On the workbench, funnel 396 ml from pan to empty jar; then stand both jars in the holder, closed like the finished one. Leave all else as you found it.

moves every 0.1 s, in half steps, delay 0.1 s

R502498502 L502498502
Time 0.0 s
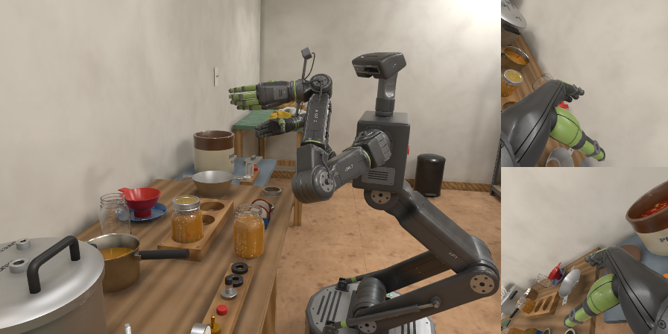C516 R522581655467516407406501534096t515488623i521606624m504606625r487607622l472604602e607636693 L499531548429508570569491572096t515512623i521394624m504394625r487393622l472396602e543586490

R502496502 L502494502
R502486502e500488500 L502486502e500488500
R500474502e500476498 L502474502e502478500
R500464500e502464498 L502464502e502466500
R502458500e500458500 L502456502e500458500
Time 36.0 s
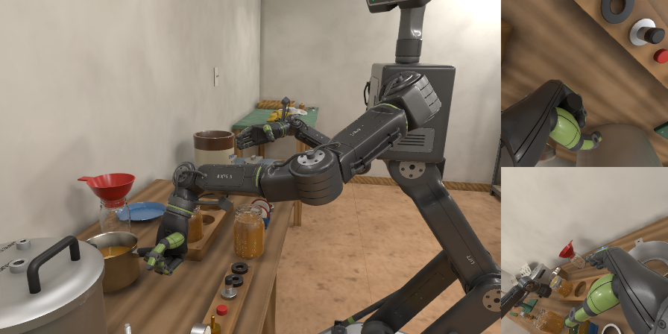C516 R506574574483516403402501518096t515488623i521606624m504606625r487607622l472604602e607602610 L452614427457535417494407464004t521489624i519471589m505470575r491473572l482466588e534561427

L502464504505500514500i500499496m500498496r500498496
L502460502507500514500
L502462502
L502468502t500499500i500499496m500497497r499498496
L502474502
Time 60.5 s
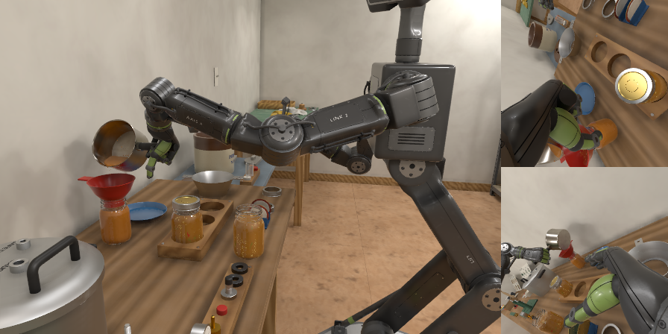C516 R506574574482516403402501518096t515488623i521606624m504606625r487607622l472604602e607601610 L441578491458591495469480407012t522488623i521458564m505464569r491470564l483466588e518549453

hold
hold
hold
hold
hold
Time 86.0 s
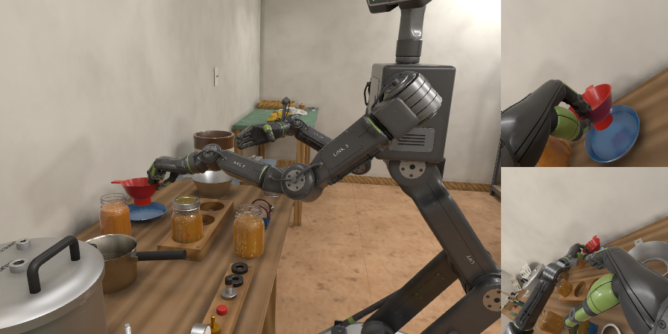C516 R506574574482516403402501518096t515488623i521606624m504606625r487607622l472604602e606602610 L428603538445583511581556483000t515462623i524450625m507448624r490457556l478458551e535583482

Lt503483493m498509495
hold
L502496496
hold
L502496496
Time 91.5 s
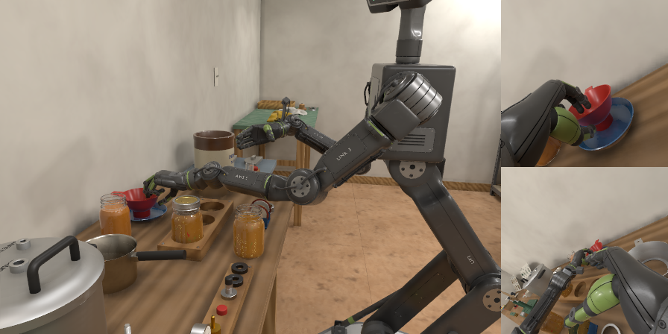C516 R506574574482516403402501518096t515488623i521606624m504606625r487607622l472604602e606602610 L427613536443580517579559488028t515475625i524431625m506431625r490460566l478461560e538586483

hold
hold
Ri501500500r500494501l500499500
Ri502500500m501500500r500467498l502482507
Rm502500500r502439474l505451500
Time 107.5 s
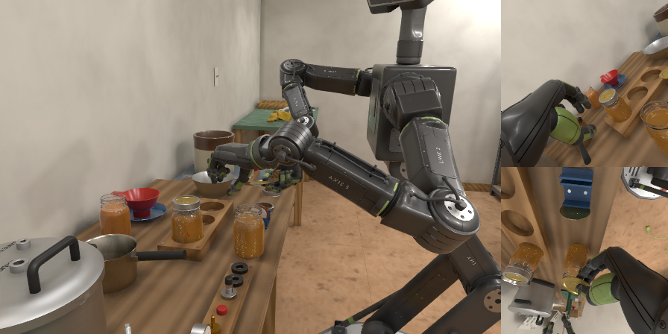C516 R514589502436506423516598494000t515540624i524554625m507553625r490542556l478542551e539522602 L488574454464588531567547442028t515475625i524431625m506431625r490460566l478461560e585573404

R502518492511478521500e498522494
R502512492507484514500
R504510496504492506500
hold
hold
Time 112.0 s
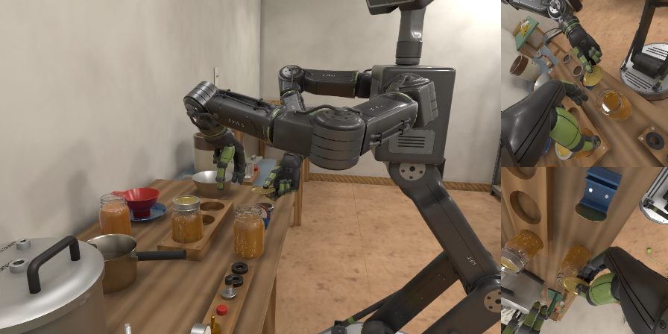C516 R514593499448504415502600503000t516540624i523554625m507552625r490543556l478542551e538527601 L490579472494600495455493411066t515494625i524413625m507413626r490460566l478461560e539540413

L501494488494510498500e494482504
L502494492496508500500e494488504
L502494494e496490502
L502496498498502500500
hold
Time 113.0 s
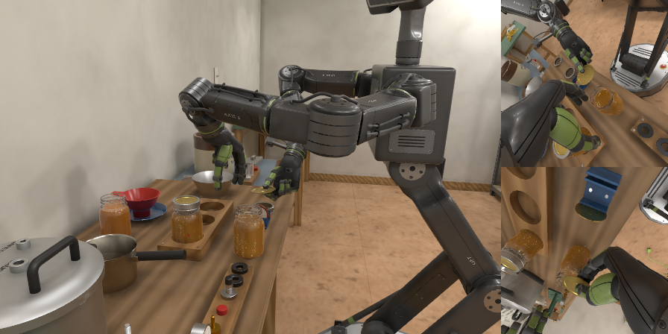C516 R514593499448504415502600503000t516540624i523554625m507552625r490543556l478542551e538527601 L489578469495599491448490415066t515494625i524413625m507413626r490460566l478461560e537535414

L504496502
hold
hold
R493500486504500506500e495510482 L512510509
R485504471508500510500e490514464 L523524515
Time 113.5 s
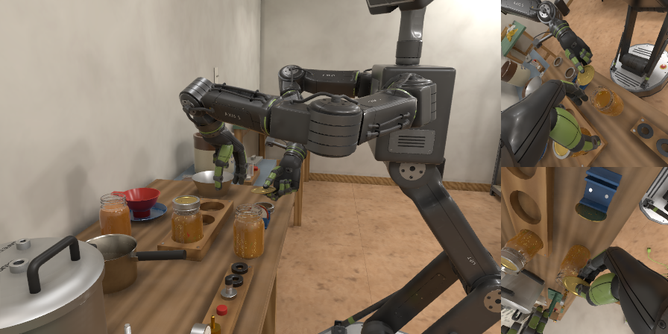C516 R513593499448504415502600503000t516540624i523554625m506552624r490543556l478542551e538527601 L490578469495599491448490415066t515494625i524413625m507413626r490460566l478461560e537535414

R482504461508500510500e488504455 L529532517
R482504463508500510500e490502454 L529530519
R487510473508500508500e492516466 L531532520
R493514484e495520482 L531532518
R498510494e500518492 L523526515
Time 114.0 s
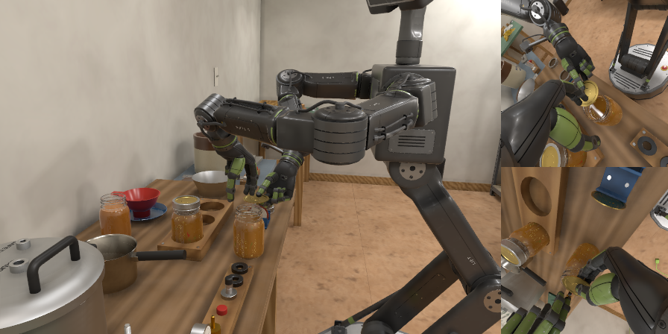C516 R509596490448506415494599511000t516540624i523554625m506552624r490543556l478542551e536530591 L496586473495599491448490415066t515494625i524413625m507413626r490460566l478461560e540537412

R500510498500500500500 L515522511
R500504500 L506516506
L502512502
Rt499513495i500494498m500494497 L502508500
L502506500
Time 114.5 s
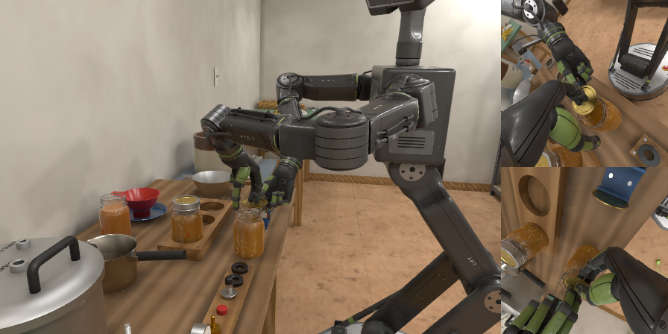C516 R508598489448507415494599512000t516540624i523554625m506552624r490543556l478542551e535533590 L499593476495599491448490415066t515494625i524413625m507413626r490460566l478461560e541540411

Lm499500499
Li499500500
L502500502498500500500
hold
hold
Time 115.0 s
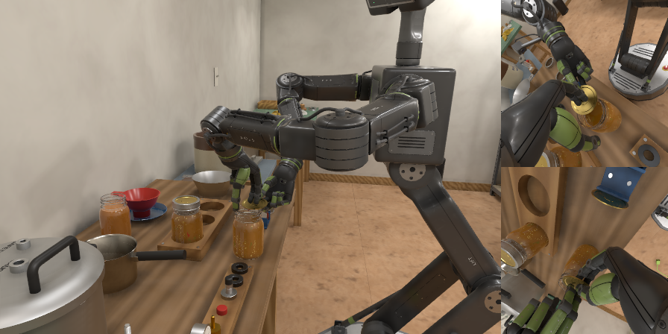C516 R508598489448507415494599512000t516540624i525554625m507552625r490543556l478542551e535533590 L499593476495599491448490415066t515494625i523413625m506413625r490460566l478461560e541540411

hold
Lm501500501
hold
Li501499500
hold
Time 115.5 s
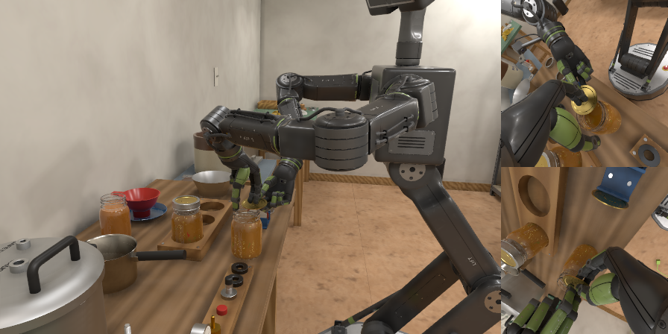C516 R508598489448507415494599512000t516540624i525554625m507552625r490543556l478542551e535533590 L499593476495600491448490415066t515494625i523413625m506413625r490460566l478461560e541540412

Lm500499500
hold
Rt500510496i498496498m499494497
Rt500504499i499498499m500498499 L504502500
Rt500499500i500501500m500501500
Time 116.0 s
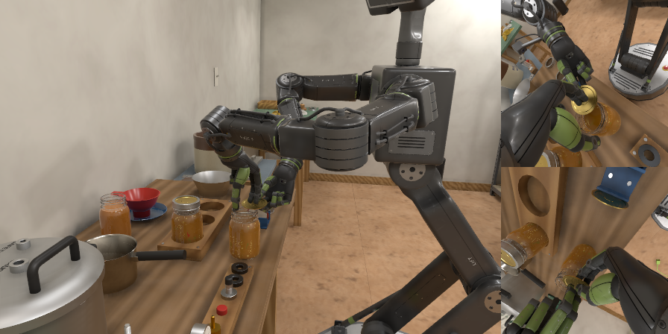C516 R508598489448507415494599512000t516539624i524554625m507553625r490543556l478542551e535533590 L499593476495600491448490415066t515494625i524413625m507413625r490460566l478461560e541540411

Rt500497500i501503500m500503500
Rt500495500i501504500m500504500
Rt500492500i500508499m500509499r500499502l500499501 Lm500499500
Rt500492501i500507500m499510500r500498506l501498505 Li500499500
Rt500492501i499504500m499505500r500499504l500499504
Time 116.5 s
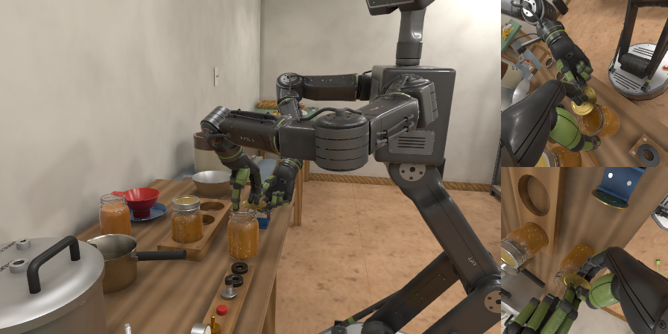C516 R508598489448507415494599511012t515534624i525562625m507561625r490542557l478541552e535533590 L499593475495599491448490415066t515494625i524412625m506413625r490460566l478461560e541540411

Rt500493501i499500501r500499507l500499503
Ri499499500l500500502 Li500501500m500498501
Rt501494501r500499504
Rr500500502l501500502
hold
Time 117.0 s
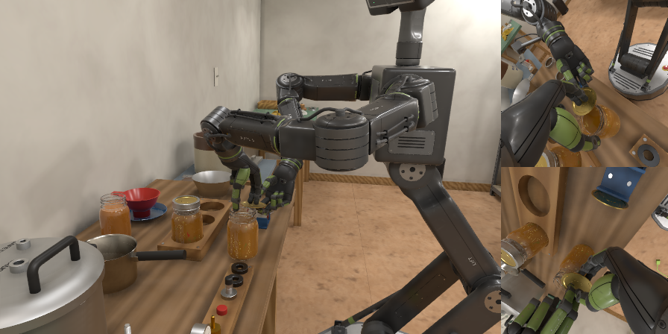C516 R508598489448507415494599512019t514530624i524564625m506564625r490540565l478540557e536533590 L499593475495599491448490415066t515494625i524413625m506413626r490460566l478461560e541540411

Rl500500502
Rl500500502 Li499499500
Lm501499500
hold
Li500498500
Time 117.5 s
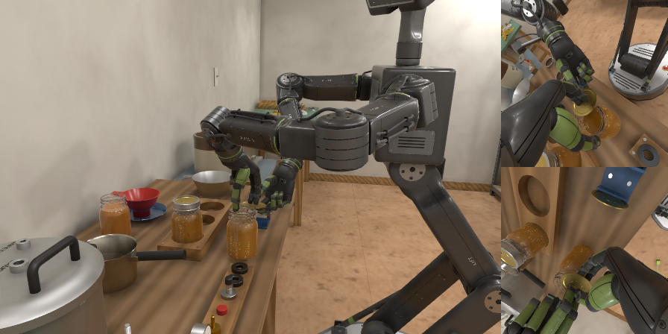C516 R508598489448507415494599511019t515529624i524564625m506564625r490540566l478539559e536533590 L499593475495599491448490415066t515494625i523414625m506412626r490460566l478461560e541540411

hold
R502498504t502496501
R507498512 L502500498
R511498519 L500502494
R517498525 L498500492m501500499
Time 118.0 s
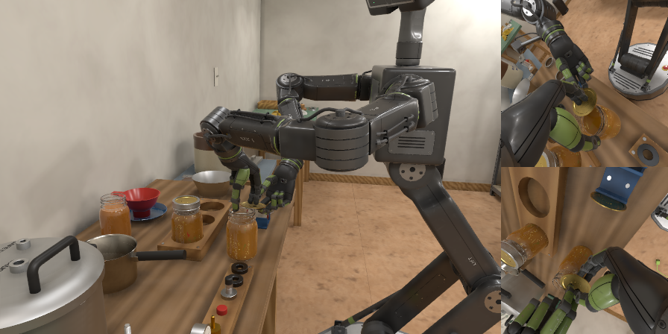C516 R509598491448507415494599511022t515527625i524564625m506564625r490540566l478539559e536533591 L499593475495600491448490415067t515494625i523412625m506411625r490460566l478461560e541540411

R519498529t500502500i500499500 L498498494i500501500m501502500
R522498533t499504499e510518540 L500492496m500502500
R522500537e512524545 L502488502m499503500
R524498537e514520541 L504490508
R524500537e512508535 L506494510
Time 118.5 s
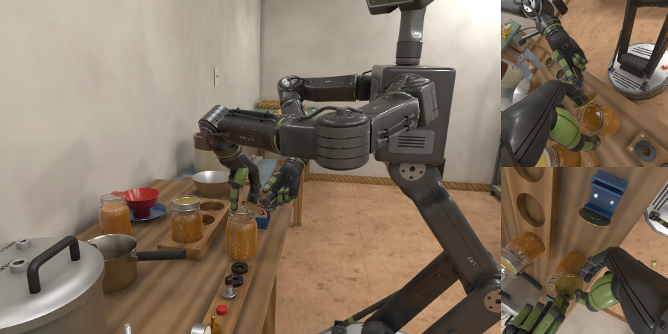C516 R513598498448507415494599511020t516529624i524563625m506564625r490540566l478539559e538536600 L498592474495599491448490415066t515494625i523413625m507412625r490460566l478461560e541540411

R522496533e512504531 L504496510
R517500525e509504524 L506504508
R509496514 L504502506
L502506502
L502504500
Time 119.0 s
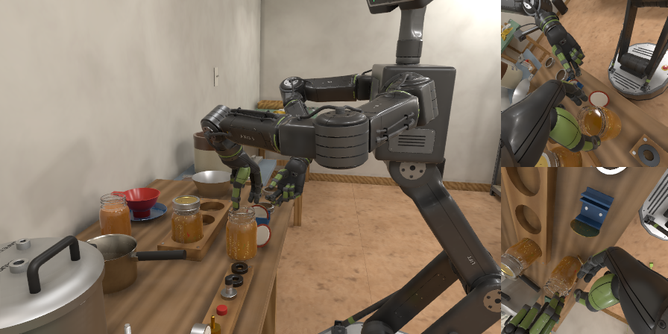C516 R518598505448507415494599511019t515530624i524563625m506564625r490540566l478539559e541537608 L499593476495599491448489415066t515494625i523413625m506413625r490460566l478461560e541539412

L502502500
L500498498
L498496494
L498496494
L500496494
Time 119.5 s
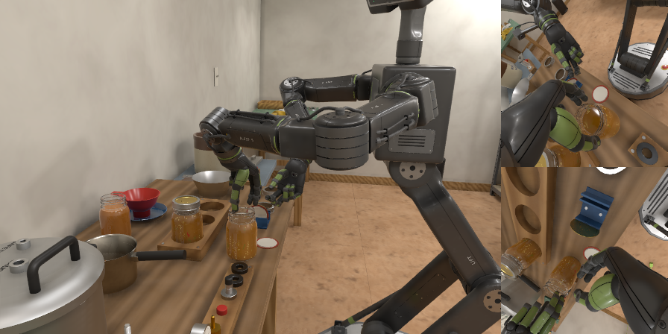C516 R518598505448507415494599511019t515530624i524563625m506564625r490540566l478539559e541537608 L499594474495599491448490415066t515494625i523413625m506413625r490460566l478461560e541540411

L500492498
L502488502
L504488508
L506492510
L506498510
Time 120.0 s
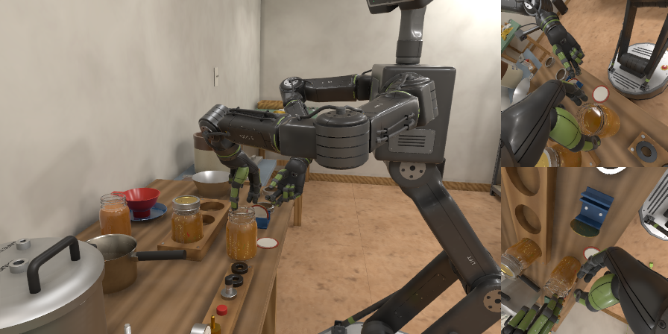C516 R518598505448507415494599511019t515530624i524563625m506564625r490540566l478539559e541537608 L499592474495599491448490415066t515494625i523413625m506413625r490460566l478461560e541539411

L506502508
L504506506
L504506502
hold
L502500500
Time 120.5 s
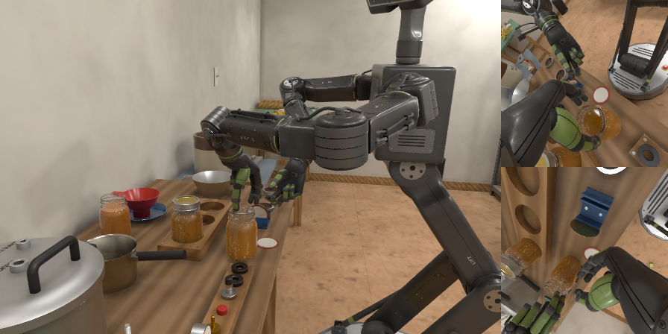C516 R517598505448507415494599511019t515530624i524563625m506564625r490540566l478539559e541537608 L499593476495599491448490415066t515494625i523413625m506413625r490460566l478461560e541540412

L500500498
L498498494
L498496492
L498494494
L500492498
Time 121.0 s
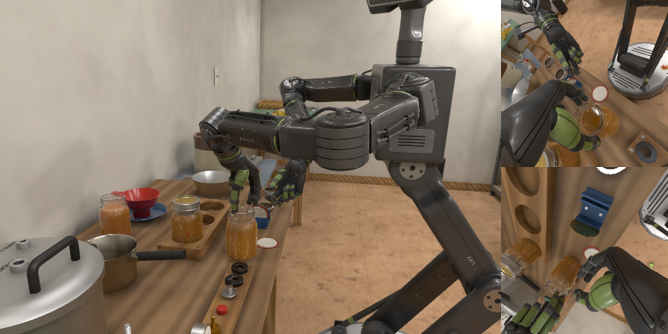C516 R517598505448507415494599511019t515530624i524563625m506564625r490540566l478539559e541537608 L499594474495599491448490415066t515494625i523413625m506413625r490460566l478461560e541540411

L502488504
L506488508
L506492510
L506498510
L504502508
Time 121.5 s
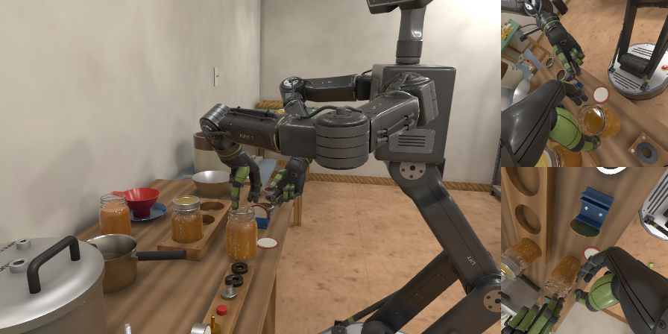C516 R518598505448507415494599511019t515530624i524563625m506564625r490540566l478539559e541537608 L499592475495599491448489415066t515494625i523413625m506413625r490460566l478461560e541539411

hold
hold
hold
R506492506 L504478502
R508488510 L504460502
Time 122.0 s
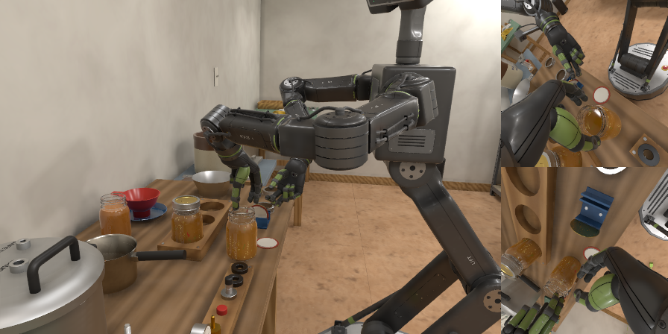C516 R518598505448507415494599511019t515530624i524563625m506564625r490540566l478539559e541537608 L499592475495599491448490415066t515494625i523413625m506413625r490460566l478461560e541540412

R509486512 L502456502
R507488512 L502462502
R504492508 L502476502
hold
hold
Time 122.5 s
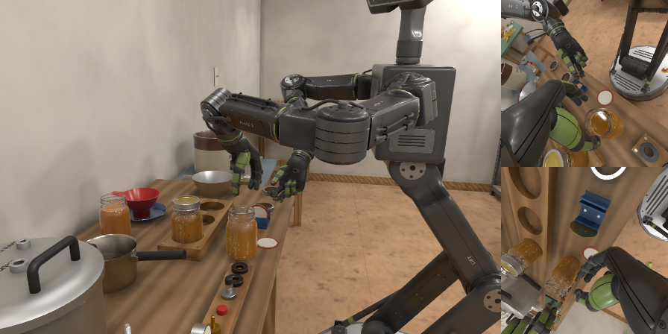C516 R519596508448507415494599511019t515530624i524563625m506564625r490540566l478539559e542535610 L499584476495599491448489415066t515494625i523413625m506413625r490460566l478461560e540537411

hold
B495505500
B486515499
B477526499
B469534499
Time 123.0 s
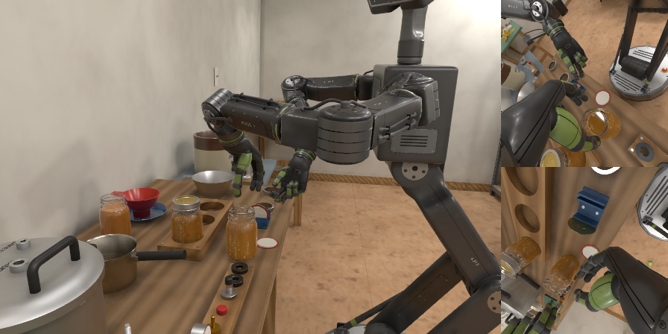C516 R521596505448506415494599511019t515530624i524563625m506564625r490540566l478539559e544535607 L502584473495599490448489415066t515494625i523413625m506413625r490460566l478461560e542537408

B463541499
B460545498
L500498502 B459545498
B461542498
R498498506 B465538499
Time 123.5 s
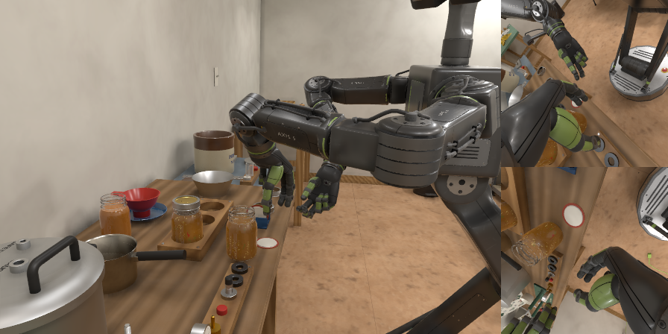C516 R538596476447507415494599512019t515530624i524563625m506564625r490540566l478539559e559535582 L518584445495599491448490415066t515494625i523413625m506413625r490460566l478461560e557537383

B472532499
B479523499
B488513499
hold
hold
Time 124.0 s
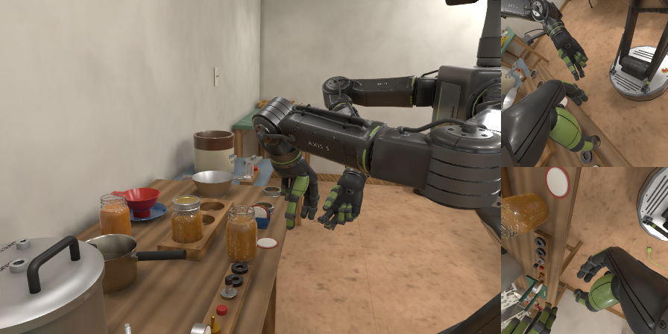C516 R547595461447507416494599512019t515530624i524563625m506564625r490540566l478539559e571535565 L527584430494599491447490416066t515494625i523413625m506413625r490460566l478461560e567537366

hold
hold
hold
hold
hold
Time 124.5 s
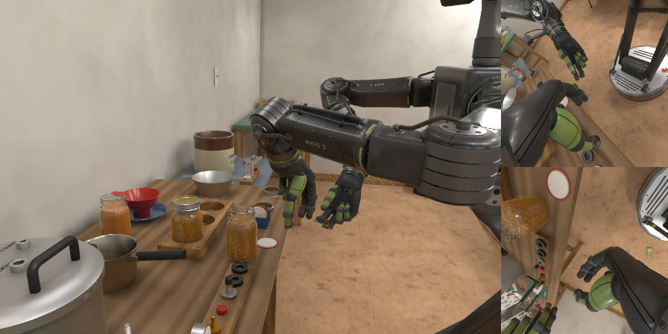C516 R546596462447507416494599512019t515530624i524563625m506564625r490540566l478539559e570535565 L527584431495599491447489416066t515494625i523413625m506413625r490460566l478461560e567537366

hold
hold
hold
R502478500t500489500i500511500m500511500
R504456500
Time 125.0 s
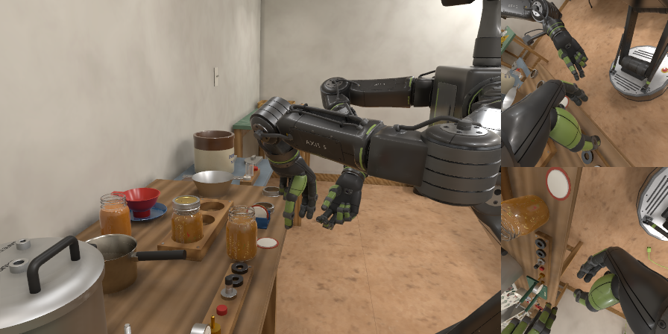C516 R546596462447507416494599511019t515530624i524563625m506564625r490540566l478539559e570535565 L527584431495599491447489416066t515494625i523413625m506413625r490460566l478461560e567537366

R504436500m500508500
R504422502
R502406502
R502398500
R502406500
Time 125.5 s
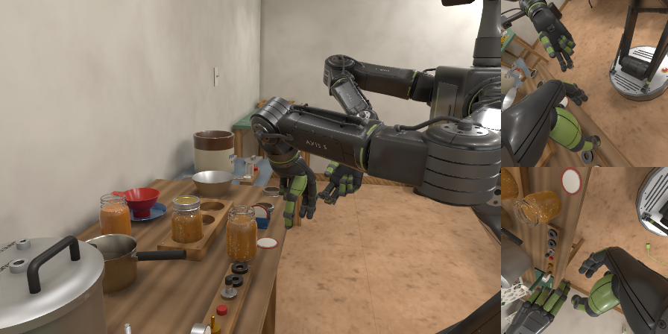C516 R547575462447507416494599512040t515519624i524574625m506574625r490540566l478539559e571517565 L527584431495599491447489416066t515494625i523413625m506413625r490460566l478461560e567537366

R504420502
R502440502
R500458502
R500476500
hold
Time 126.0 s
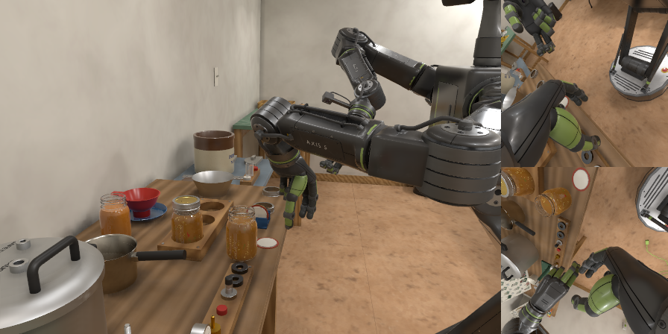C516 R547558462447507416494599512041t515519624i524574625m506574625r490540566l478539559e578498565 L527584431495599491447489416066t515494625i523413625m506413625r490460566l478461560e567537366

hold
hold
hold
R500496502498502498500
R494494500494508496500
